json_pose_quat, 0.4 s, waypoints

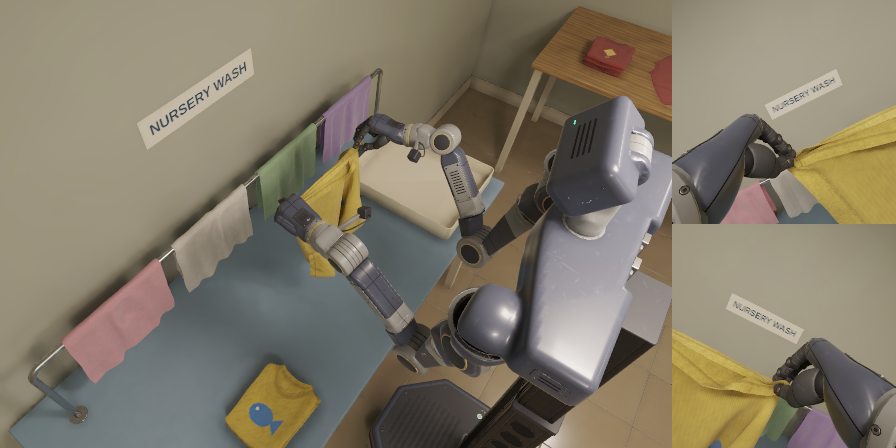R 592 -190 1317, 59 26 -76, 79 0 61, 0, tips 14 36 125, 23 47 125, 6 49 126, -10 43 56, -22 42 51. L 590 103 1317, 59 -26 -76, -79 0 -61, 0, tips 16 -41 125, 24 -48 125, 9 -51 127, -10 -43 56, -22 -42 51. Base. Camera 89 646 2218, 34 -51 -79, -81 -59 3
{"right": {"position": [0.592, -0.190, 1.317], "rotation": [0.140, 0.633, 0.694, 0.315], "gripper": 0.000, "thumb": [0.014, 0.036, 0.125], "index": [0.023, 0.047, 0.125], "middle": [0.006, 0.049, 0.126], "ring": [-0.010, 0.043, 0.056], "little": [-0.022, 0.042, 0.051]}, "left": {"position": [0.590, 0.103, 1.317], "rotation": [0.140, -0.633, 0.693, -0.315], "gripper": 0.000, "thumb": [0.016, -0.041, 0.125], "index": [0.024, -0.048, 0.125], "middle": [0.009, -0.051, 0.127], "ring": [-0.010, -0.043, 0.056], "little": [-0.022, -0.042, 0.051]}, "base": [0.000, 0.000, 0.000]}

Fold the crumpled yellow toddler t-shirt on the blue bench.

{"right": {"position": [0.595, -0.195, 1.313], "rotation": [0.123, 0.645, 0.697, 0.289], "thumb": [0.017, 0.057, 0.117], "index": [0.021, 0.039, 0.121], "middle": [0.005, 0.038, 0.120], "ring": [-0.010, 0.041, 0.056], "little": [-0.021, 0.042, 0.051]}, "left": {"position": [0.594, 0.107, 1.313], "rotation": [0.122, -0.646, 0.695, -0.292], "thumb": [0.017, -0.062, 0.117], "index": [0.021, -0.039, 0.121], "middle": [0.006, -0.040, 0.121], "little": [-0.021, -0.042, 0.051]}, "base": [-0.001, 0.000, 0.000]}
